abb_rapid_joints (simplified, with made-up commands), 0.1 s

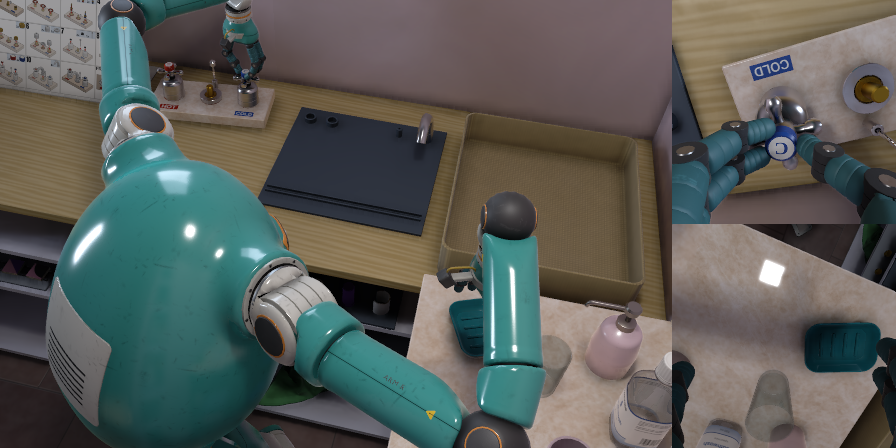R joints 10 94 42 127 -67 111 166, 303 -382 254, 0 1 -100, 50 87 0, 126, tips 0 -75 146, 12 74 147, -12 74 147. L joints 87 92 -72 71 -78 84 113, 507 553 130, 0 -1 -100, -39 92 -1, 16, tips 0 17 145, 12 -14 147, -12 -17 146. Torso joints 424. Base. Camera -314 -738 1187, 45 51 -73, 76 -65 1
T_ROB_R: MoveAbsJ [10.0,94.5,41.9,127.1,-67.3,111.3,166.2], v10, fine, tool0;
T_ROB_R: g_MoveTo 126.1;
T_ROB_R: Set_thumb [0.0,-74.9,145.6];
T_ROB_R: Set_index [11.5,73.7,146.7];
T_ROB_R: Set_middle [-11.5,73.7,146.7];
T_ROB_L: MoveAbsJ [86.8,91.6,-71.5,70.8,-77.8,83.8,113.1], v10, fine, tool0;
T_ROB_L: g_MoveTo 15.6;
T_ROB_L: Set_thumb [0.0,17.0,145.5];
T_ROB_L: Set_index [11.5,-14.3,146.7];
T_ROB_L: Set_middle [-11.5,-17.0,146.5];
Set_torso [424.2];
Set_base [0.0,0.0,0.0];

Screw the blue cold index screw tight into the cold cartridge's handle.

T_ROB_R: Set_index [11.5,73.6,146.8];
T_ROB_R: Set_middle [-11.5,73.6,146.8];
T_ROB_L: MoveAbsJ [86.6,91.5,-71.2,70.8,-77.9,83.9,108.4], v20, fine, tool0;
T_ROB_L: g_MoveTo 0.6;
T_ROB_L: Set_thumb [0.0,-0.3,138.0];
T_ROB_L: Set_index [11.5,-3.3,141.7];
T_ROB_L: Set_middle [-11.5,-4.1,142.1];
